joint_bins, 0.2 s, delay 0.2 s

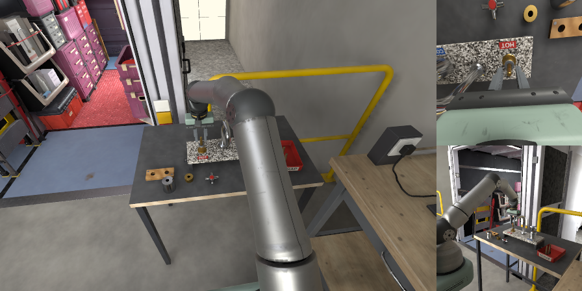R joints -2 50 15 67 -13 64 19, 682 114 137, 0 0 -100, 2 100 0, 27. Torso joints 541. Base. Head -8 44. Camera 14 138 736, 71 -10 -70, -15 -99 0

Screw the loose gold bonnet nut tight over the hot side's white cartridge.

123 112 129 155 130 117 138 117 128 128 128 128 128 128
